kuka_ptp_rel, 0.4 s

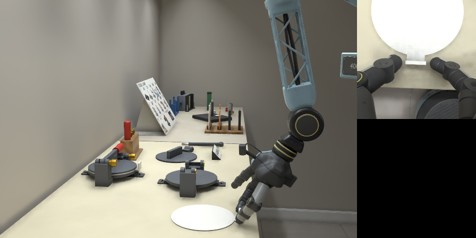R joints -4 64 11 125 41 -44 87, 617 45 926, 47 -25 -85, -48 -87 -1, 44, tips 0 -35 176, 30 125 157, 0 32 178, -30 125 157. Torso joints 792. Camera 1141 933 1345, -36 -92 -17, -93 36 0

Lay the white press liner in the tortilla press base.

PTP_REL {A1 0.09, A2 0.06, A3 -0.04, A4 -0.08, A5 -0.11, A6 0.04, A7 -0.01}
GRIP(36.0)
SET_thumb({thumb_x 0.0, thumb_y 4.9, thumb_z -0.1})
SET_middle({middle_x 0.0, middle_y -4.8, middle_z 0.1})
